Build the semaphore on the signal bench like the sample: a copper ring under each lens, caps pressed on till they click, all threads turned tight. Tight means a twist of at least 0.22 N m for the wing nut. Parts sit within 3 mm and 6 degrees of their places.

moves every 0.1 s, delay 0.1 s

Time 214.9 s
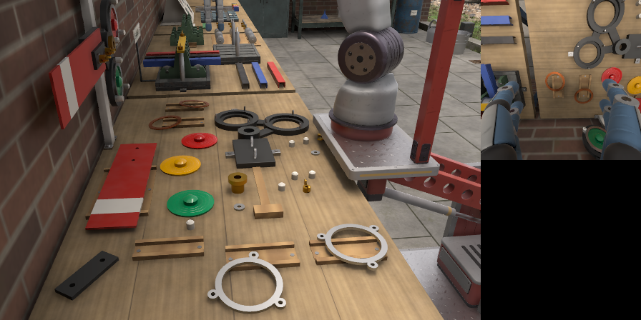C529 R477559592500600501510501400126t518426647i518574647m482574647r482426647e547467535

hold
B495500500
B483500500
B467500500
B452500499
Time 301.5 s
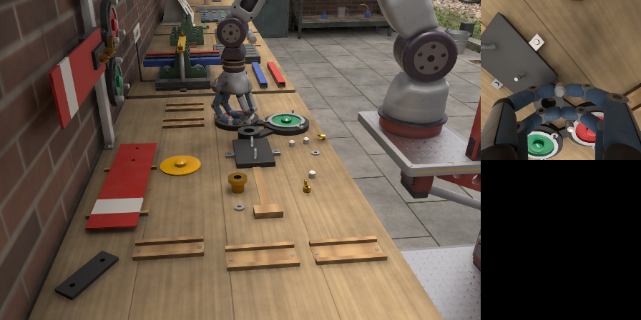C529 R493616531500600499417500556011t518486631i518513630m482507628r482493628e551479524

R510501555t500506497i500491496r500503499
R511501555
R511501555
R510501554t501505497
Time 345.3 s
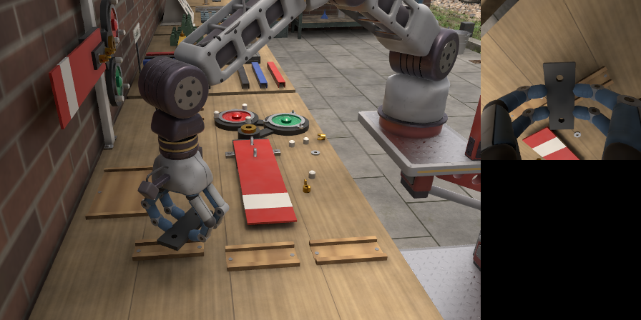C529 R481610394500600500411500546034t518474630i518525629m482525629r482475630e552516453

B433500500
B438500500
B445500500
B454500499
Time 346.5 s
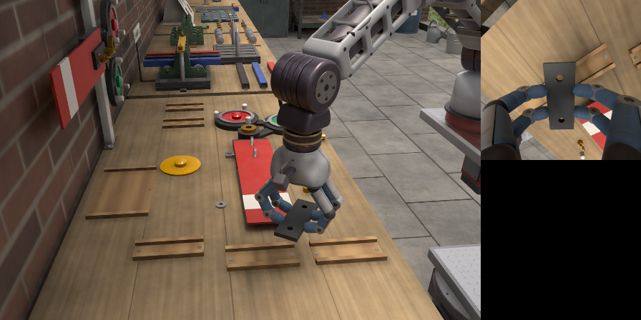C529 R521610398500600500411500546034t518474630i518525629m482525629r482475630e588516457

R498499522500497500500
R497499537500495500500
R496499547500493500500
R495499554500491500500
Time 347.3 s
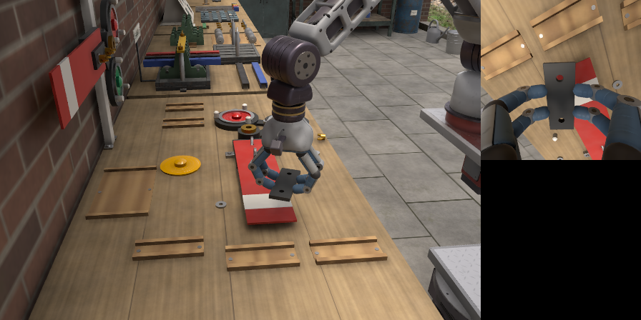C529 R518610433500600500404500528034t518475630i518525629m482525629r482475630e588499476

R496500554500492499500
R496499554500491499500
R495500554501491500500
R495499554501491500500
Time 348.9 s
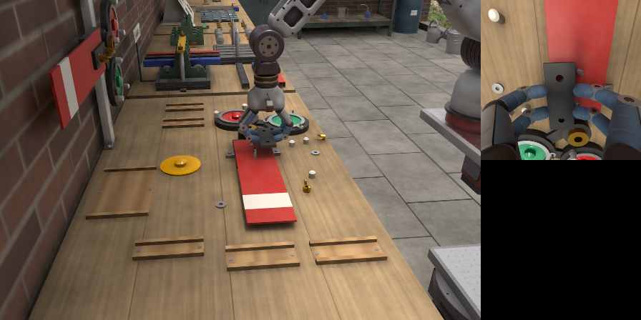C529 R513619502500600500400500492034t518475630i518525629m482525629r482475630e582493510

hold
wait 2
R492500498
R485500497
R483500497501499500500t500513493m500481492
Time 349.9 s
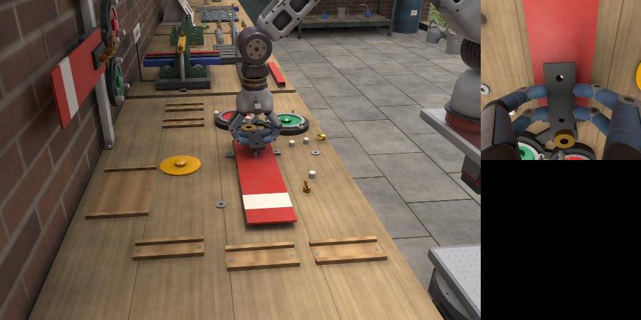C529 R505620500500600501400501491034t518475630i518525629m482525630r482475630e578498509

R498505499
R500510500
R501514500t501510495i500485494m500485494r500515494
R500515500t500503499i500495499m500494499r500506499
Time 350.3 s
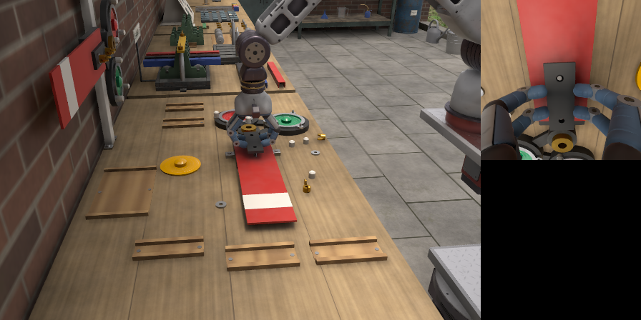C529 R505623500500600501400500491034t518475630i518525630m482525630r482475630e576500508

R500512500t500499500i500499500m500500501r500501500
R500506500i500500499m500501500r500500499
Rt500499499i500500499r500500499
Ri500501499m500501499r500500499
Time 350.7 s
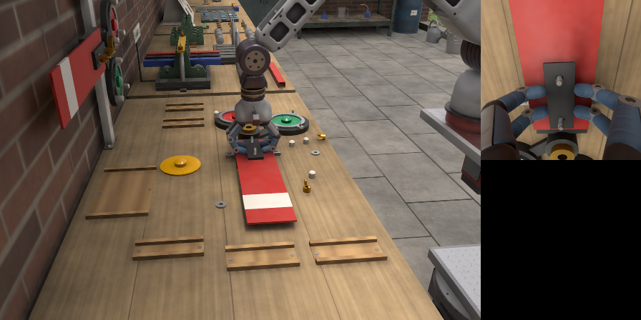C529 R505626500500600501400500491038t518472630i518526630m482527630r482473630e575502508

Rt500497500i500503500m500503500r500498500
Rt500496500i500504500m500504500r500497500
Rm500504500
Rt500499500i500503500
R500496500
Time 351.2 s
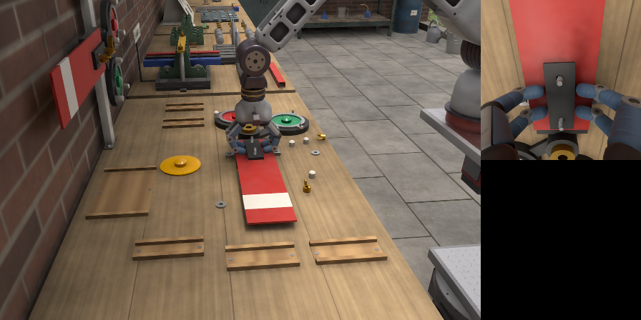C529 R505627500500600501400500491045t518469630i518530629m482530630r482471630e575502508

R501487501500499500500t500501500
R505479505500493500500t501502501i500498501m500498501r500503500
R513476510499483500500t501505501i500493501m500493501r500505500
R520481516499474500500t500506501i500490501m500490501
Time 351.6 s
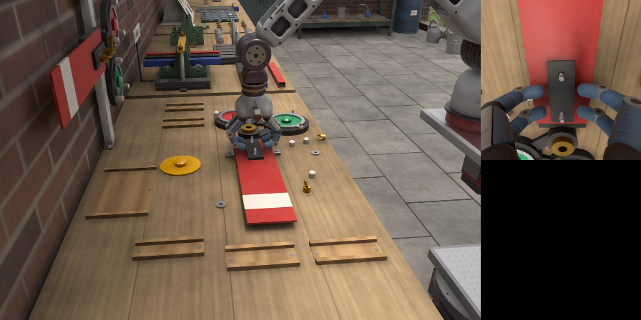C529 R506621501500600501401500485044t518470630i518530630m482530630r482472630e579496510

R525488520500468500500i500495500m500495500r500504500
R527496522500465500500t500503500i500495500m500495500r500504500
R528499522500464500500r500504501
R528504522500464500500t500502500
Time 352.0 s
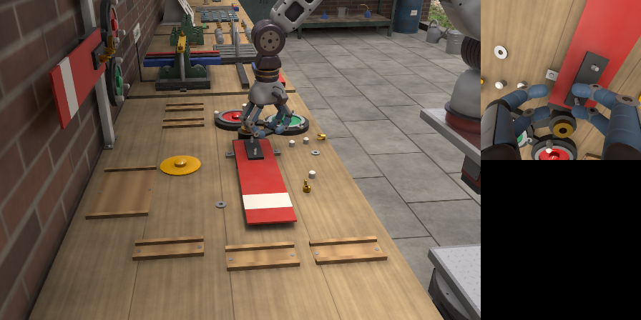C529 R518617510499600500422500438029t518476631i518521630m482522631r482478630e586489514

R527510521500464499500t500501500i500499500r500500501
R523515518500469499500t500503499i500494498m500494498r500506498
R516518513500479500500t500501500i500500501m500499500r500501500
R509515507500488500500t500502499i500498499m500497499r500504498
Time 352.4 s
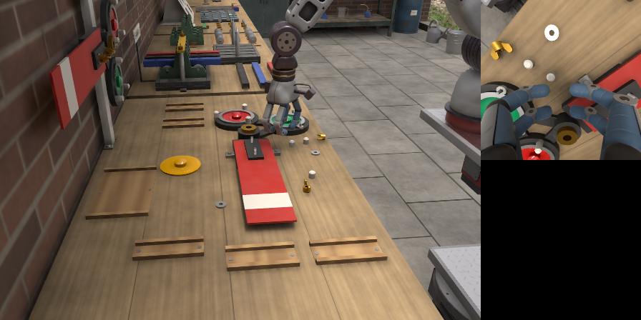C529 R526621517500600500452500412023t518479630i518518630m482518630r482481630e588487518

Rt500501501i500503501m500503501r500498501
Rt500501500
Rr500498501
R500500500m500501500
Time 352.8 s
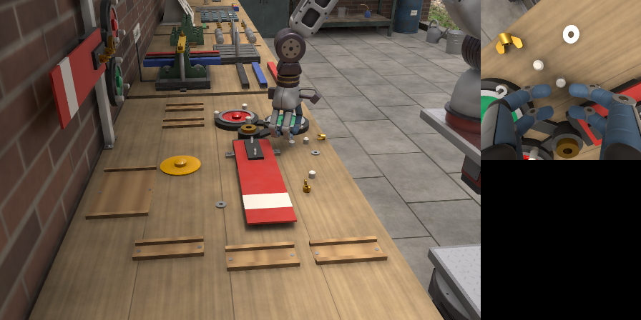C529 R528624518500600500458500409024t518480630i518520631m482520631r482480631e587488518

R500505500
R500513500
R500518500t500504500i500496500m500497500r500504500
R500517500t500505500i500495500m500495500r500505500
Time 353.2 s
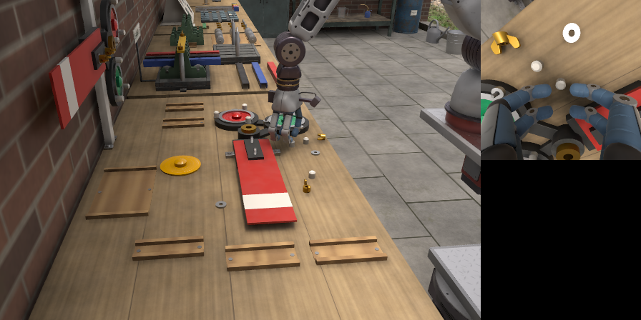C529 R528628518500600500458500409023t518481630i518520631m482520630r482480631e584490518

R500512500i500495500r500505500
Rt500503500i500495500m500495500r500505500
R500501500t500502500i500495500m500495500r500505500
Rt500498500i500499500m500498500r500501500
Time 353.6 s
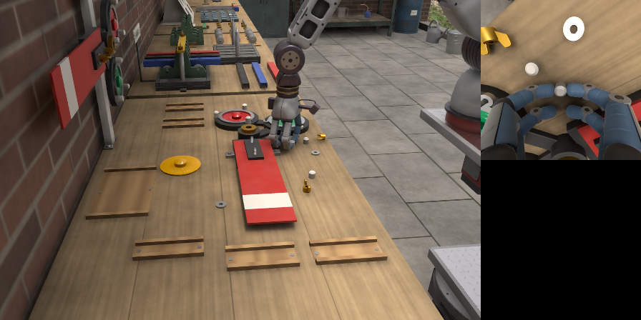C529 R528631518500600500458500409013t518485631i518514631m482514631r482487631e583492518

Rt500500499i500496498m500497498r500503498
Rt500504497i500493495m500495496r500506495
Rt500506496i500491494m500492495r500509494
R500495501t500506497i500492496m500494497r500506497
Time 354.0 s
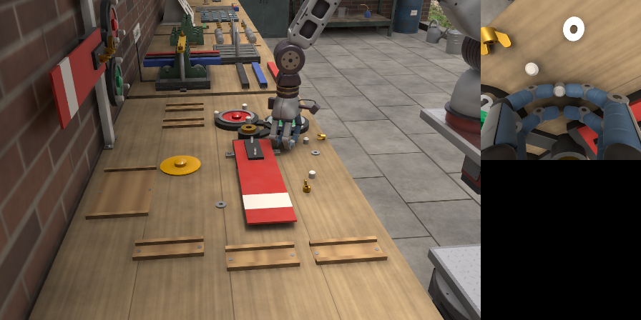C529 R528631518500600500458500409011t518485629i518512629m482508627r482493627e583492518

R499486502500499500500t500507498i500491497m500495499r500505499
R494477509500495500500m500496499
R487473521499490500500t500507498i500489496m500495499r500505499
R480477533499484500500t500507497i500489495
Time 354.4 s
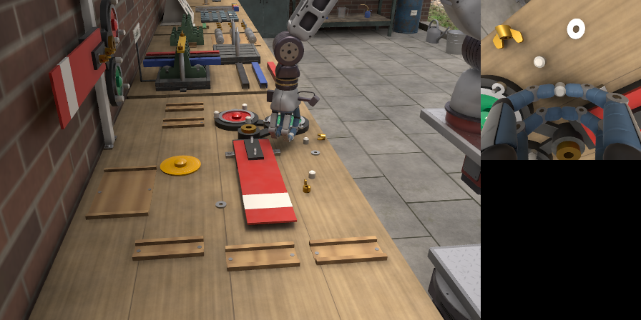C529 R525624522500600500464500407011t518486630i518513631m482507628r482494627e586489521

R474485542500480500500
R471494546500477500500t500506497i500490495m500497498r500503498
R470499548500477500500i500491496m500498499r500502499
R474502542500480500500t500504497i500492496m500499499r500501499
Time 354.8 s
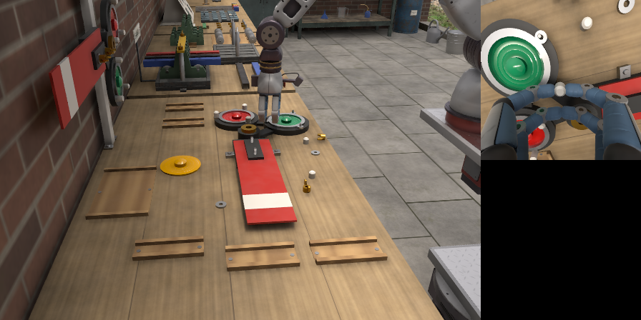C529 R514619540500600499493499400011t518486630i518513631m482507628r482494628e583493530

R482503530501485500500t500504498i500493497
R489502518501491500500m500499500r500501500
R494501509500495500500i500493496m500499499
R497501504t500505497i500492496m500498499r500502499
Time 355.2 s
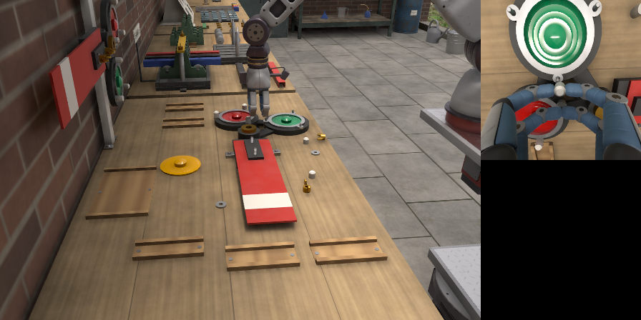C529 R509620550500600500509500400011t518486631i518513631m482507628r482494628e579497535

hold
R500500500501500501500t500505498
R500500500
hold
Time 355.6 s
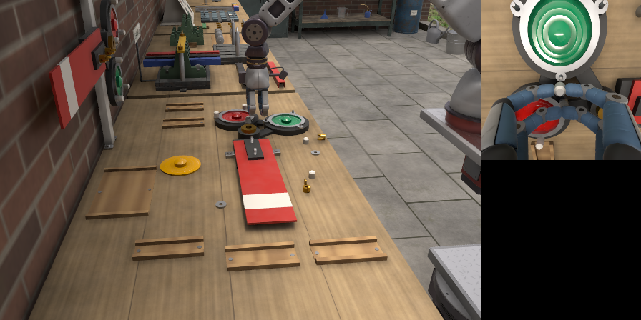C529 R509620550500600500509500400011t518486631i518513631m482507628r482494628e580497535

hold
R504502500
R506504500499500499500r500501499
R507504500i500493496m500499499
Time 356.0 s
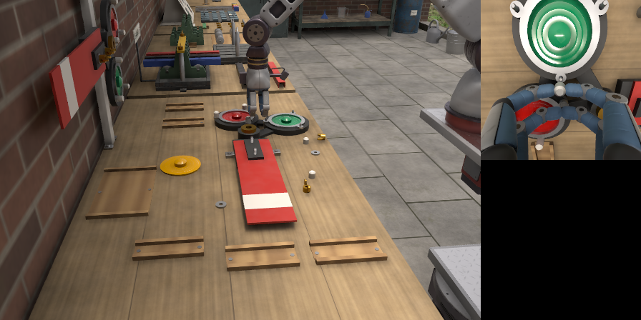C529 R510621550500600500509500400011t518486631i518513631m482507628r482494628e580497535

R504503500
R503504500
R501507500t500504498i500494497
R501509500t500501499i500498499m500499500r500501500
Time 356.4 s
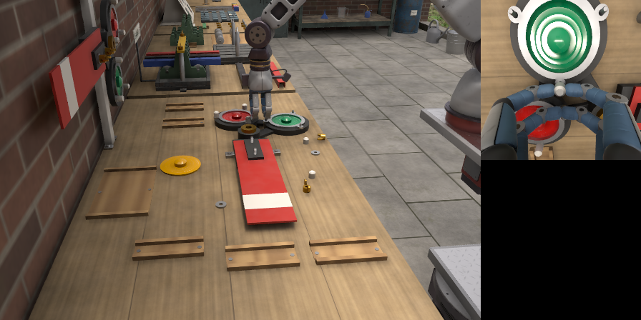C529 R511623550500600499509499400011t518486631i518513631m482508628r482494628e579497536

R500508500t500499500i500500501m500501500r500499500
R500505500i500501500
Rt500499500m500501500r500499500
Rt500499500i500501499m500501500r500498500
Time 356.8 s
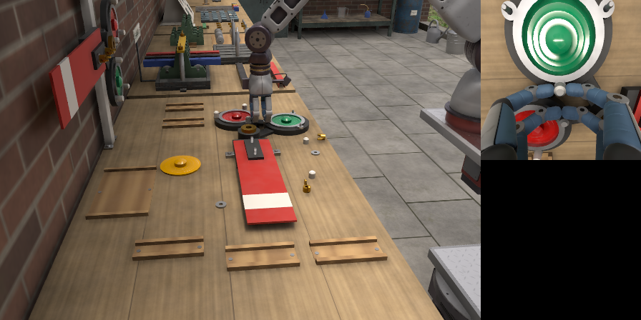C529 R511625550500600499509499400015t518484631i518515631m482509628r482493628e579499536

Rt500497500i500503500m500503500r500497500
Rt500495500i500506500m500508501r500492501
Rt500497500i500504500r500491502
Rt500500499m500506502
R500499500t500501500
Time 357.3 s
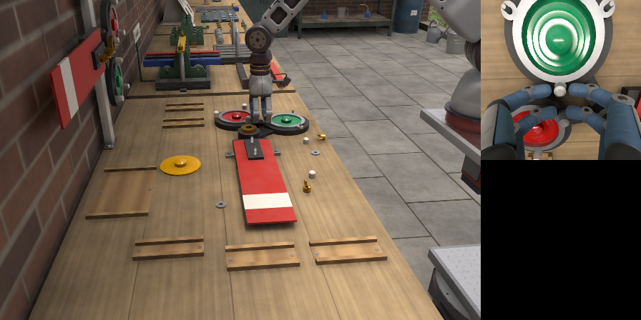C529 R511625550500600499509499400022t518481630i518519631m482517630r482484630e578499536

R500494500t500501500i500499500m500502501r500498501
R500489500t500504501i500498500m500499501r500501501
R500487501t500506500i500495500m500495500r500504501
R500489501i500495500r500505500
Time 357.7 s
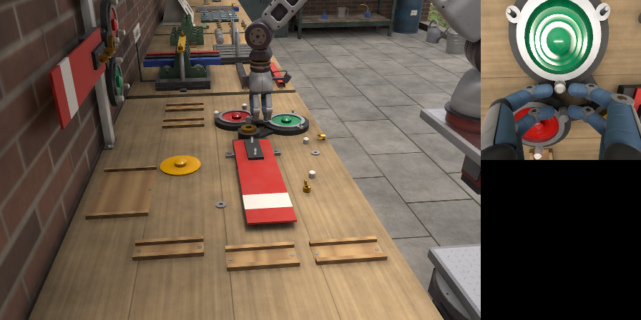C529 R511622550500600499509499400017t518484631i518517631m482516631r482484631e580497535

R500493500t500504500i500495500m500495500r500505500
Rt500503500i500494500m500495500r500505500
R500500500t500503500i500494500m500495500r500505500
R500502500t500504500i500494500m500495500r500505500
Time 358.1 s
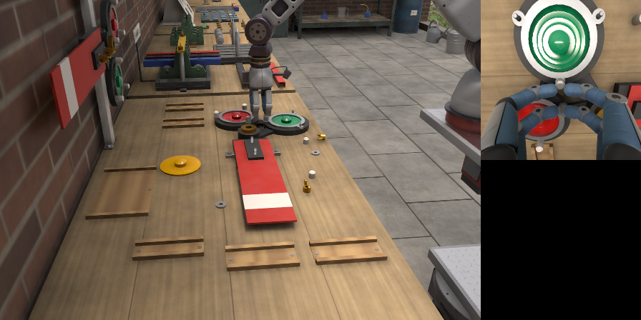C529 R511620550500600499509499400005t518489631i518510631m482510631r482490631e581496535

R500504500t500504500i500494500m500495500r500505500
R500505500t500504500m500496500r500504500
R500507500t500504500
R500508500t500505496i500491494m500491494r500509494
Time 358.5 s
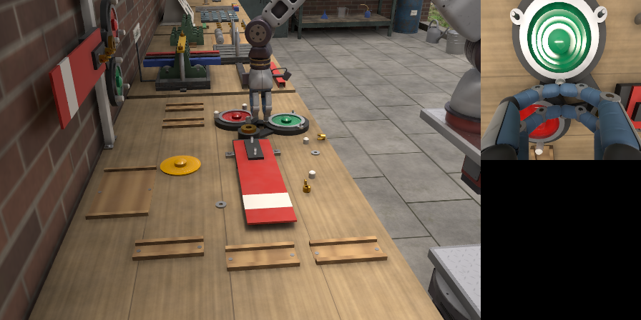C529 R511621550500600499509499400000t518493631i518506631m482507632r482493632e580497535

R500511500t500507495i500487492m500487492r500513492
R501514500t500514489i500476482m500477481r500523481
R501516500t500520484i500469473m500469470r500531470
R501517500t500519486i500470476m500469471
